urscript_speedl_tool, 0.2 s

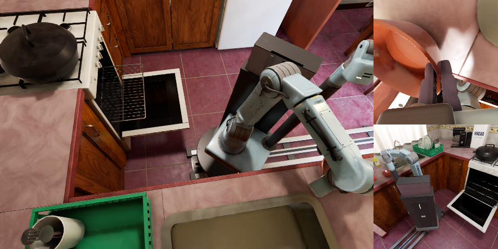R 488 658 141, 30 94 16, -83 34 -44, 7. Camera 1626, 2 89 46, 100 -2 0

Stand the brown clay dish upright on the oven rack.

speedl(in_tool([-0.012, -0.005, -0.151, 0.00, 0.00, 0.00]), a=5)
rq_move(255)
